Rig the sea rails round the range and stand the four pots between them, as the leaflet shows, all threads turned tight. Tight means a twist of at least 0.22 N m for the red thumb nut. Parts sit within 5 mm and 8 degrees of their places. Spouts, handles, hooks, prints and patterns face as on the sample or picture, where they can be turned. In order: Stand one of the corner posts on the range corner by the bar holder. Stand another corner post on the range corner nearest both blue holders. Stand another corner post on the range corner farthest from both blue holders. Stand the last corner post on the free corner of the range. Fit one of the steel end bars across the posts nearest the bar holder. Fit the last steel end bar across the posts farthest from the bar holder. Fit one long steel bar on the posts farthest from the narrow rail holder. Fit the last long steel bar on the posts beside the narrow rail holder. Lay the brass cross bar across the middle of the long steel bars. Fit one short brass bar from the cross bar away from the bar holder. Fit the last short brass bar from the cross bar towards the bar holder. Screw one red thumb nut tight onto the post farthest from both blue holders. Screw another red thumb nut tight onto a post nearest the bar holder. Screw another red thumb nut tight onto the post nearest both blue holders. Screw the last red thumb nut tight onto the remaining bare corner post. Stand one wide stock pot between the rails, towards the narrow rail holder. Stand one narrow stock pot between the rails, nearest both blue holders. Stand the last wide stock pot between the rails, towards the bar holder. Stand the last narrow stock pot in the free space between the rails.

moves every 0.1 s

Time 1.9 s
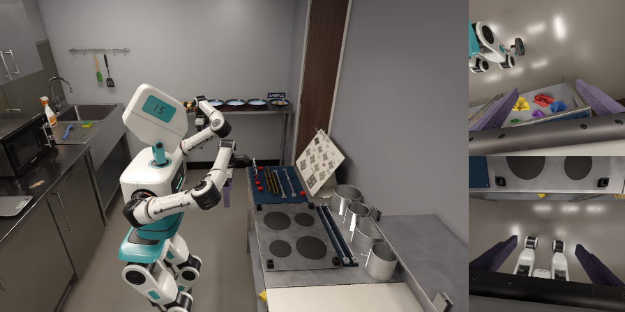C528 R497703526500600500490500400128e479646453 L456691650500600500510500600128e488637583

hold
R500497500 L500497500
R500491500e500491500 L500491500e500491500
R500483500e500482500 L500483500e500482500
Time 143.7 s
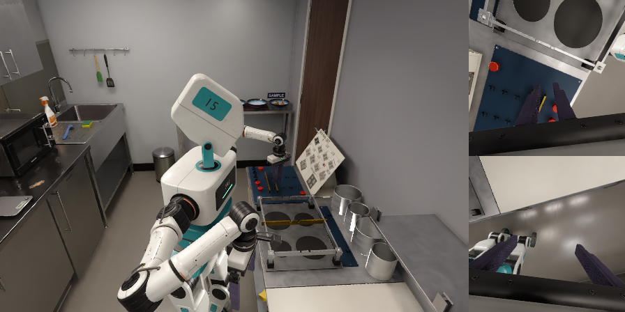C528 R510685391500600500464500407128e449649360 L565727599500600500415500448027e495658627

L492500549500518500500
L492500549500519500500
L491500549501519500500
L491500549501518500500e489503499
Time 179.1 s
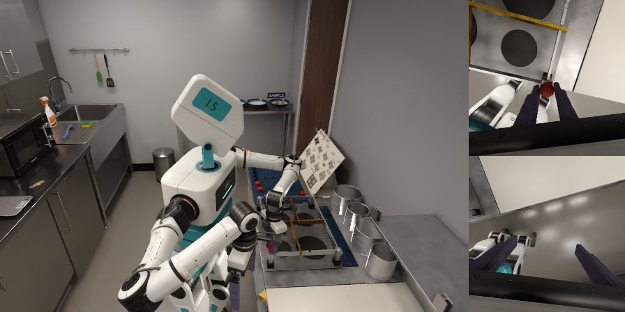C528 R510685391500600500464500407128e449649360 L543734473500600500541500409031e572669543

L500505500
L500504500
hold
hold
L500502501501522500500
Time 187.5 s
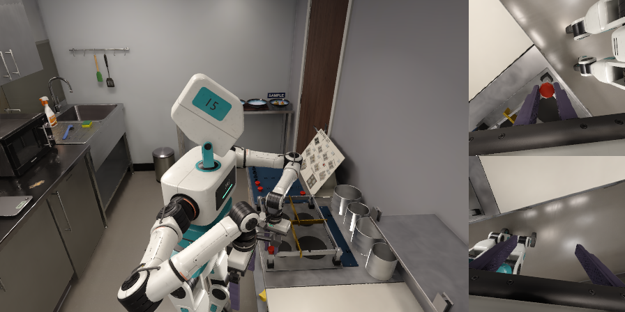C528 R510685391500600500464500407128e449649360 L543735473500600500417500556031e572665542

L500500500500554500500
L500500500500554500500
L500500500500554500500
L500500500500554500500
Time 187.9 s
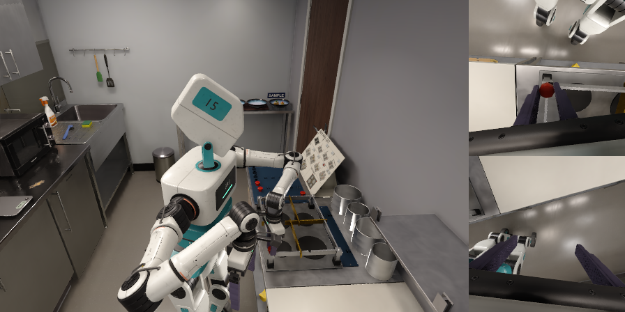C528 R510685391500600500464500407128e449649360 L543735473500600500486500599031e572664542

L500500500500554500500
L500500500500554500500
L500501500500554500500
L500501500500554500500
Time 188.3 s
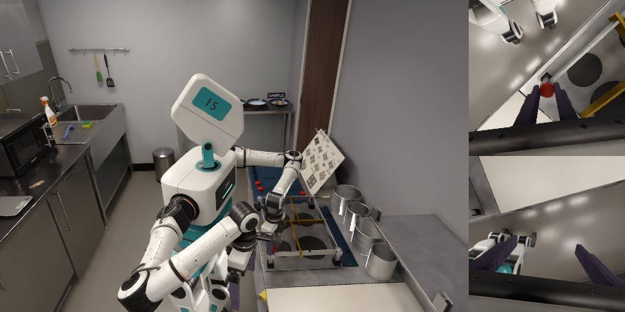C528 R510685391500600500464500407128e449649360 L543735473500600500564500577031e573663542

L500501500500554500500
L500501500500554500500
L500501500500555500500
L500501500500550500510
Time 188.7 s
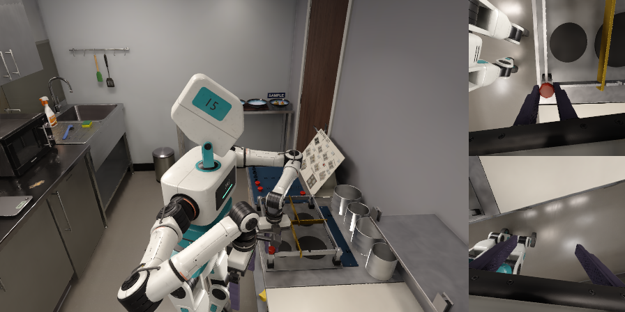C528 R510685391500600500464500407128e449649360 L543735473500600500600500504031e573662542

L500501500500529500500
L500500500500504500500
L500500500500476500500e500497499
L500500500500455500500
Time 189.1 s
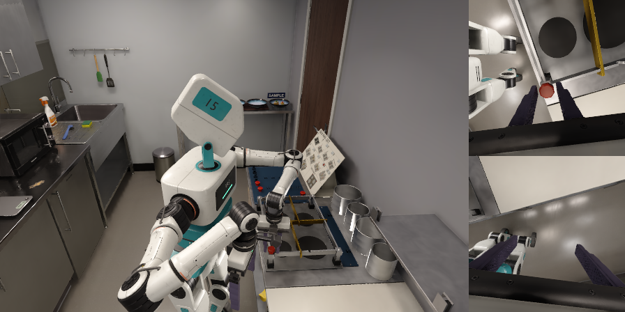C528 R510686391500600500464500407128e449649360 L543736473500600500600500495041e573662542

L500500500500448500500
L500500500500447500500
L500500500500446500500
L500500500500446500500
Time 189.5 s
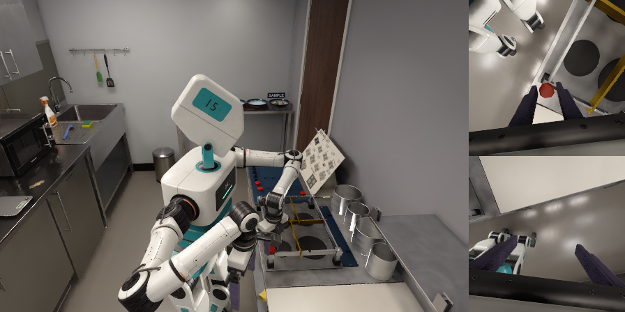C528 R510685391500600500464500407128e449649360 L543736473500600500572500569041e573663542

L500500500500447500500
L500500500500447500500
L500500500500447500500
L500500500500447500500
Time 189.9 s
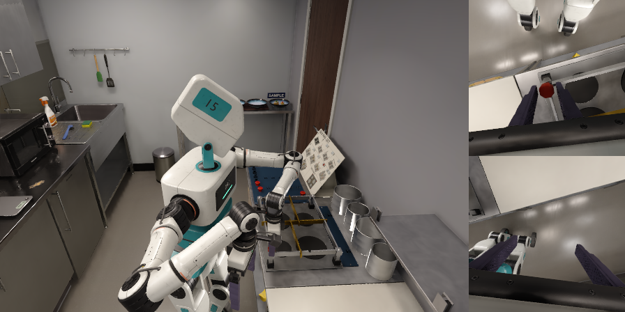C528 R510685391500600500464500407128e449649360 L543736473500600500509500600041e573664542

L500500500500446500500
L500500500500446500500e500500500
L500500500500447500500
L500500500500447500500
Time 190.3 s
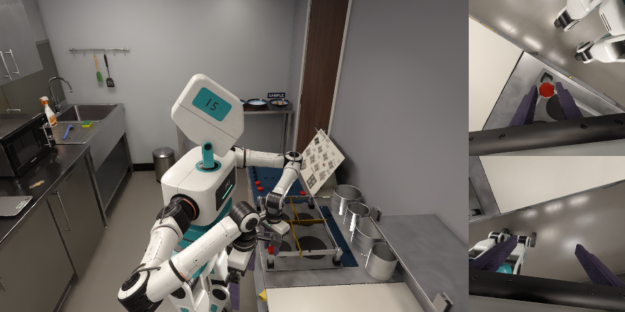C528 R510685391500600500464500407128e449649360 L543735473500600501426500567041e572665542

L500500500500446500500
L500500500500446500500
L500500500500447500500
L500500500500447500500
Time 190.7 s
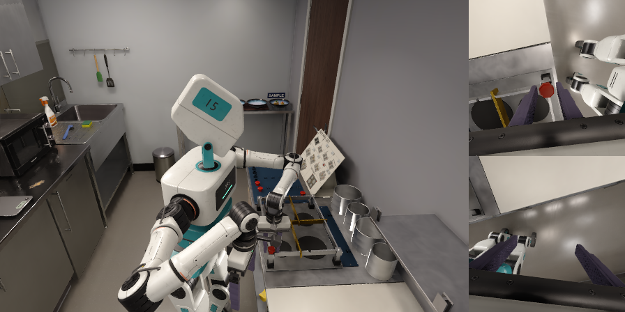C528 R510685391500600500464500407128e449649360 L543735473500600500400500491041e572667542

L500500500500446500500
L500500500500446500500
L500500500501447500500e500499499
L500501500501447500500
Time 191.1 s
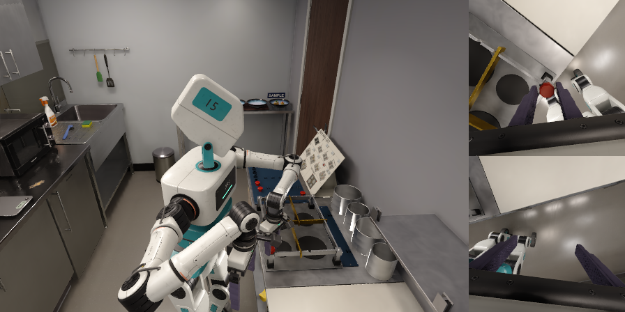C528 R510685391500600500464500407128e449649360 L543735473499600500439500421041e572668543

L500500500500447499500
L500500500500447499500
L500500500500446500500
L500500500500446500500
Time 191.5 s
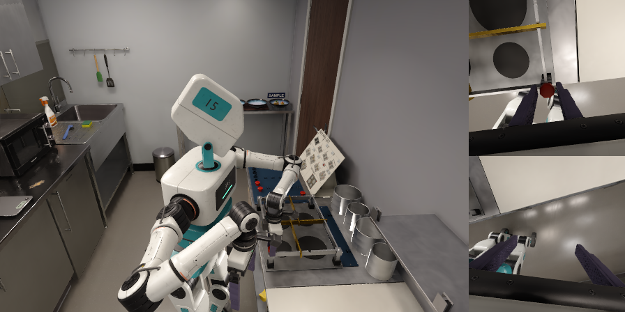C528 R510685391500600500464500407128e449649360 L543736473500600500506500400041e572669543

L500500500500447500500
L500500500500450500460
L500500500500467500500
L500500500500487500500
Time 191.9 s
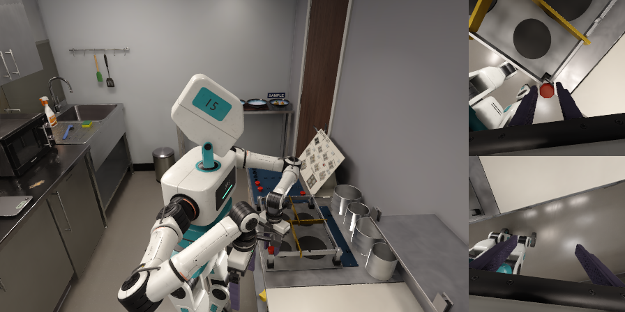C528 R510685391500600500464500407128e449649360 L543736473500600500573500432041e572671543

L500500500500497500500
hold
hold
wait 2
L500500500500523500500
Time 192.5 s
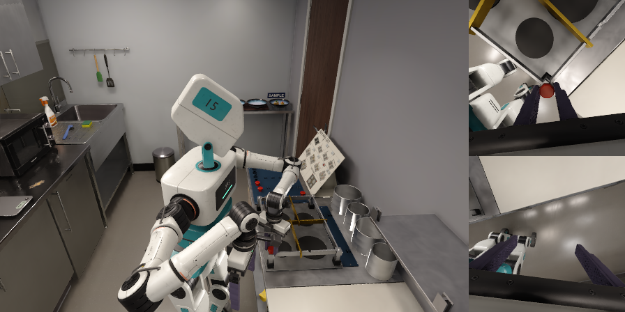C528 R510685391500600500464500407128e449649360 L543736473500600500577500437031e572671543

L500500500500546500500
L500500500500553500500
L500500500500554500500
L500500500500554500500
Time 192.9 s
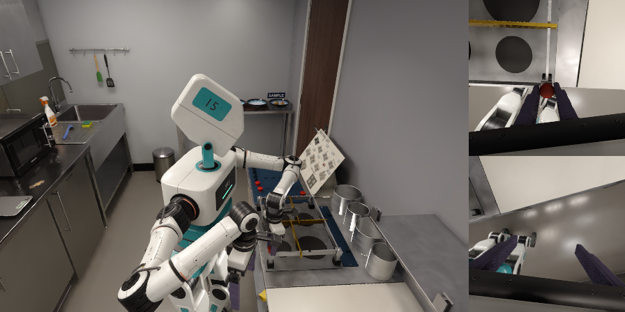C528 R510685391500600500464500407128e449649360 L543736473500600500512500401031e572670543

L499500500500554500500
L499500500500554500500
L500500500500554500500
L500500500500554501500
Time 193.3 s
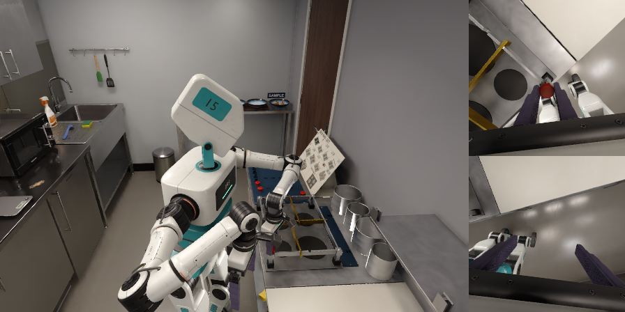C528 R510685391500600500464500407128e449649360 L543736473500600500435500424031e572668542

L500500500500554501500e501493501
L500500500500554500500
L500500500500554500500
L500500501500554500500
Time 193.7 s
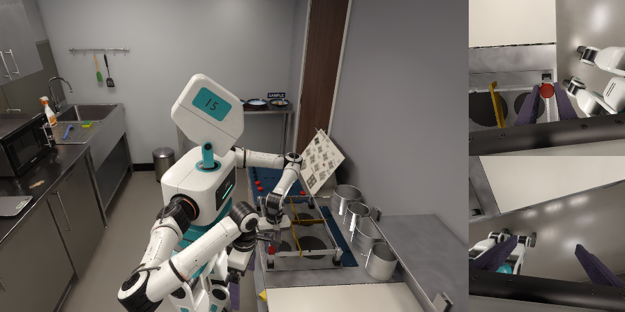C528 R510685391500600500464500407128e449649360 L543736473500600501400500497031e572666542

L500500501500554500500
L500500500500554500500
L500500500500554500500
L500500500500554500500
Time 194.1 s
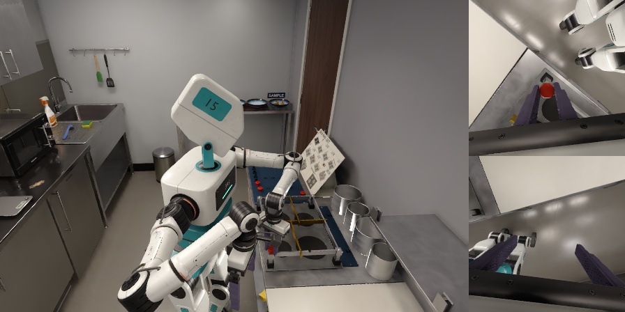C528 R510685391500600500464500407128e449649360 L543736473500600500430500572031e572665542

L500500500500554500500
L501500500500554500500
L501500500500554500500
L501500500500554500500
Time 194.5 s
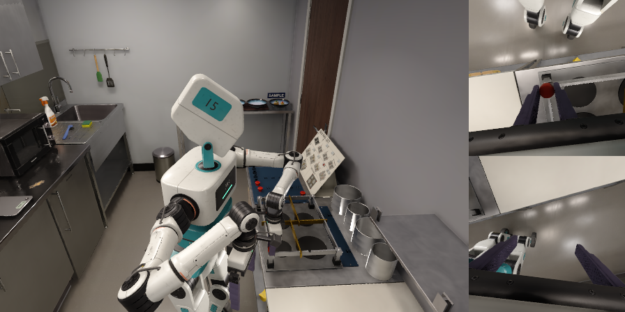C528 R510685391500600500464500407128e449649360 L543736473500600500496500600031e573664542

L500500500500554500500
L500500500500554500500
L500500500500555500500
L500500500500555500500
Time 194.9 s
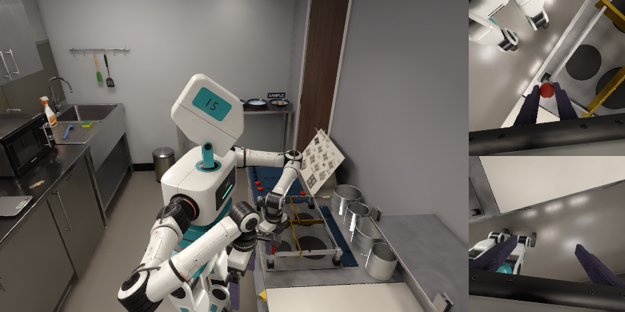C528 R510685391500600500464500407128e449649360 L543736473500600500578500563031e573663543

L500500500500554500500e500496500
L500500499500554500500
L500500499500551500510
L500500500500531500500
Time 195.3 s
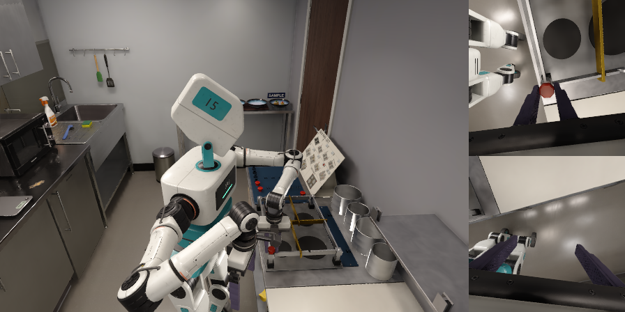C528 R510685391500600500464500407128e449649360 L543736473500600500600500498031e573662542

L500500500500506500500
L500500501500480500500
L500500500500460500500
L500500500500452500500
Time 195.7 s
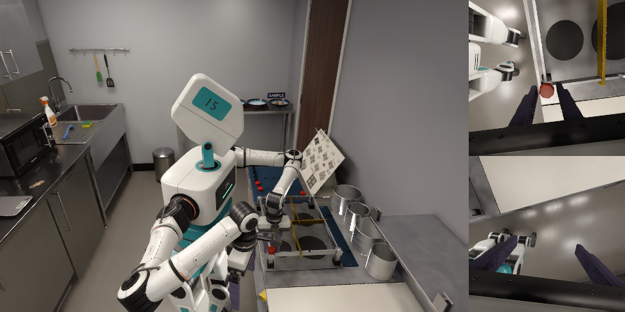C528 R510685391500600500464500407128e449649360 L543736473500600500599500514041e573662542

L500500500500450500500e500498499
L500500500500450500500
L499500500500450500500
L500500500500449500500
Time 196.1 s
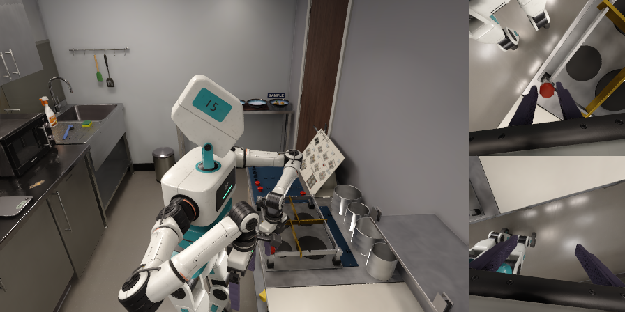C528 R510685391500600500464500407128e449650360 L543736473500600500561500579041e573662542

L500500500500449500500
L500500500500449500500
L500500500500450501500
L500500500500450501500
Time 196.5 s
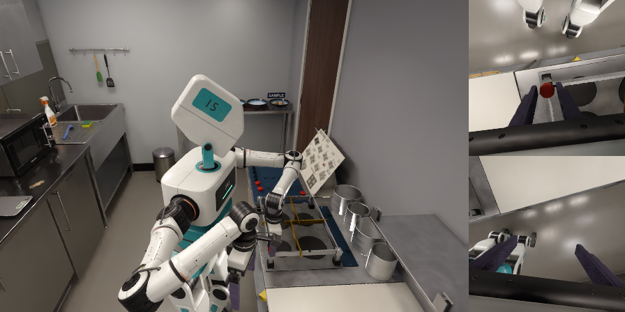C528 R510685391500600500464500407128e449649360 L543736473500600500488500599041e573664542

L500500500500449500500
L500500500500449500500
L500500500500450500500
L500500500501450500500
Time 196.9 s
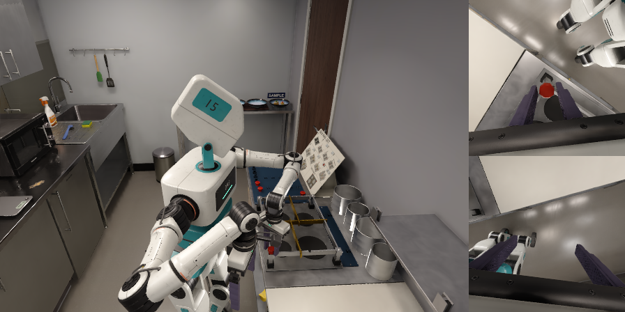C528 R510685391500600500464500407128e449649360 L543736473500600500422500562041e572665542

L500500500501449500500
L500501500500449499500
L500501500500449499500
L500500500500449500500
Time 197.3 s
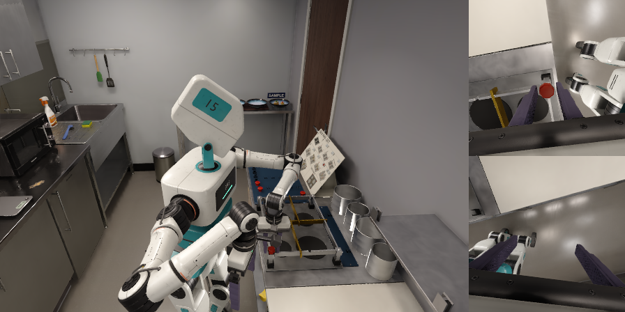C528 R510685391500600500464500407128e449649360 L543736473500600501401500489041e572667542

L500500500500450500500
L500500500500450500500
L500500500500449500500e500500501
L500500500500449500500
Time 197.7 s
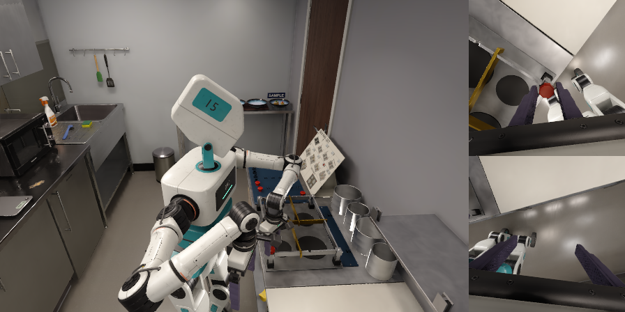C528 R510685391500600500464500407128e449649360 L543736473499600500437500422041e572668543

L500500500500450500500
L500500500501450500500
L500500500501452500460
L500500500500469499500
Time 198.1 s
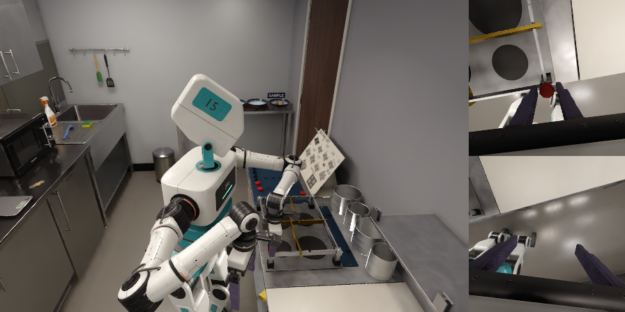C528 R510685391500600500464500407128e449649360 L543736473499600500508501400041e572670543

L500500500500487499500
hold
L500500500
hold
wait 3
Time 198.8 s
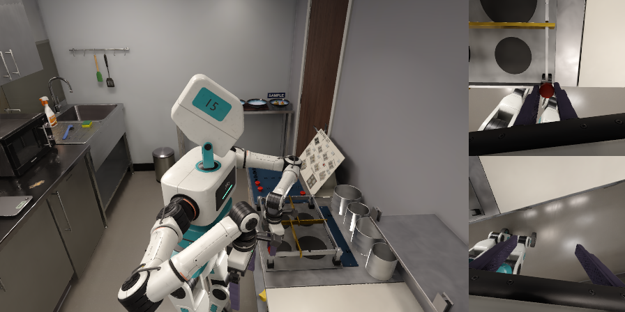C528 R510685391500600500464500407128e449649360 L543736473500600500519500402031e572670543

L500500500500522501500
L500500500500544501500
L500500500500554500500
L499500500500556500500
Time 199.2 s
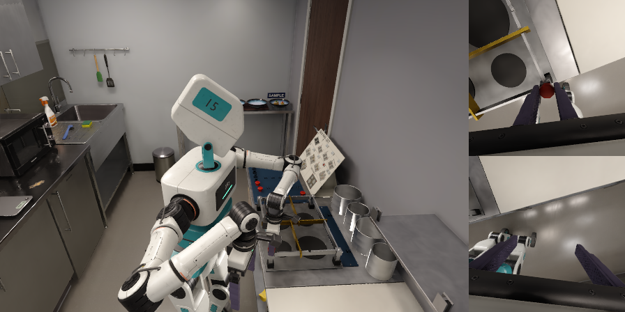C528 R510685391500600500464500407128e449649360 L543736473499600501470500405032e572669543

L499500500500556500500
L500500500499555500500
L500500500499555500500
L500500500500556500500
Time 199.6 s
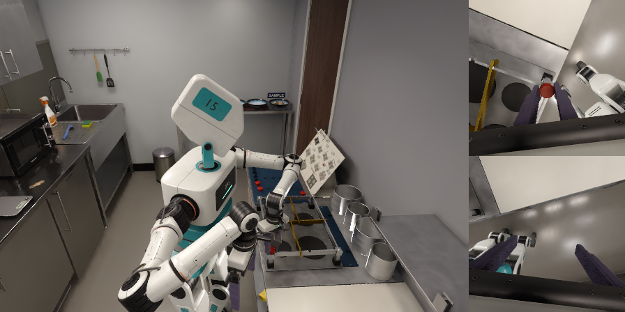C528 R510685391500600500464500407128e449649360 L543736473500600500410500456032e572668543

L500500500500556500500e500493498
L500500500500555500500
L500500500500555500500
L500500500500556500500
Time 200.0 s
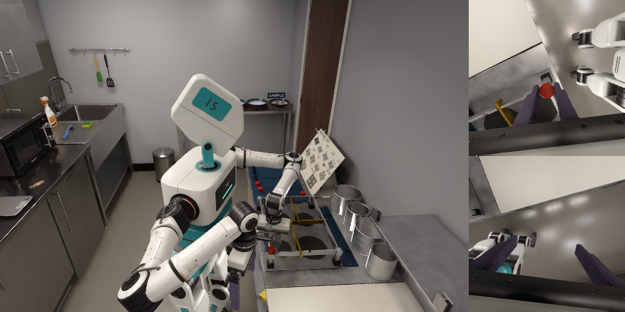C528 R510685391500600500464500407128e449649360 L543736473500600500406500534032e572665542

L500500500500556500500
L500500500500555500500
L500500500500555500500
L500500500500552500500
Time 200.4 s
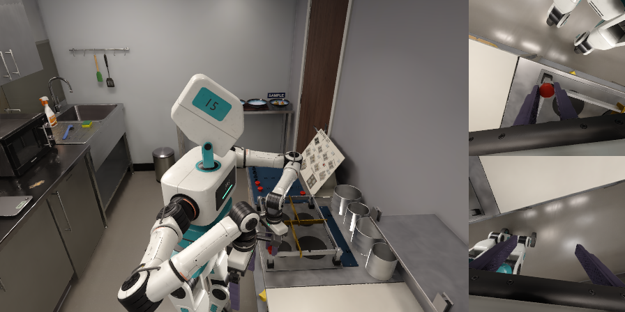C528 R510685391500600500464500407128e449649360 L543736473500600500459500591032e572664542

L500500500500533500500
L500500500500514500500
hold
hold
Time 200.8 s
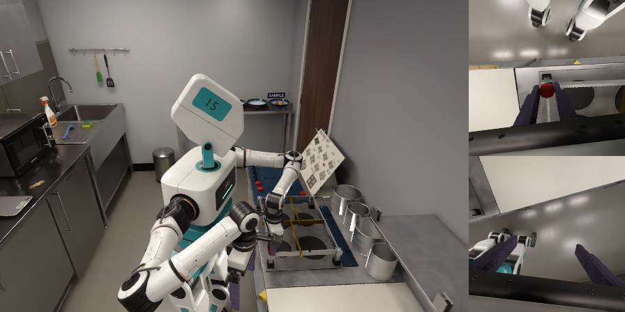C528 R510685391500600500464500407128e449649360 L543736473500600500486500599031e572664542

L500500500500502500514
hold
hold
hold
L500499500
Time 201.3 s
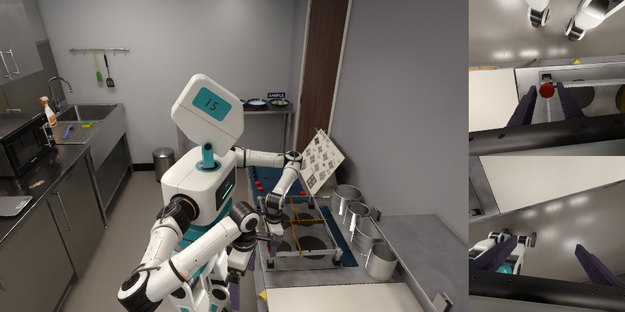C528 R510685391500600500464500407128e449649360 L543736473500600500488500599045e572664542

L500495500
L500489500
L500482500
L500477500
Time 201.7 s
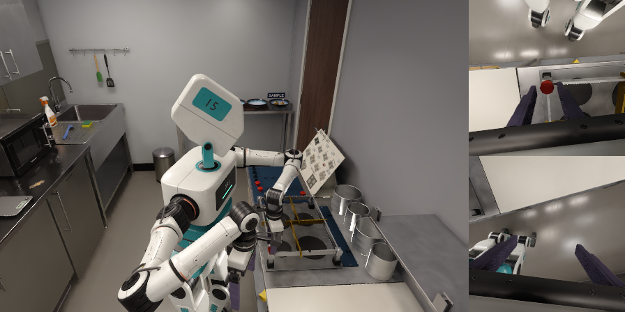C528 R510685391500600500464500407128e449649360 L543730473500600500488500599045e573661542

L500473500
L500472500
L500479500
L500487500
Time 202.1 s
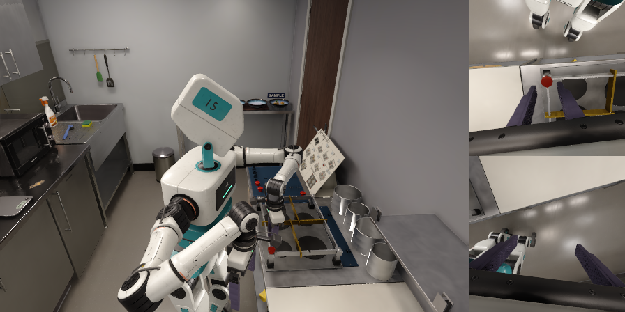C528 R510685391500600500464500407128e449649360 L543719473500600500488500599045e572656542

L500493500
hold
hold
hold
B500500504
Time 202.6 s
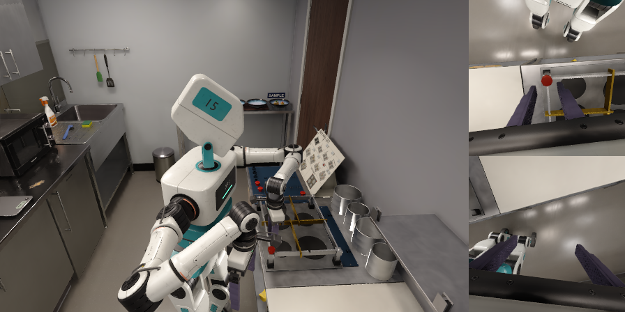C528 R510685391500600500464500407128e449649360 L543718473500600500488500599045e572655542

B500500517
B500500534
R501500501 B500500548
R502500501 L501500501 B500500558
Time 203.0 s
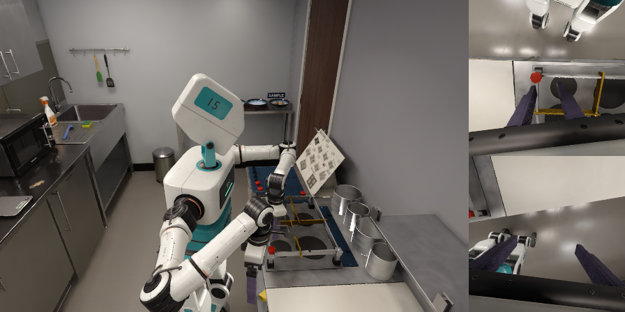C528 R520685396500600500473500404128e462649359 L545718481500600500479500598045e568655552

R501500501 L500500501 B500500564
B500500563
B500500556
B500500545
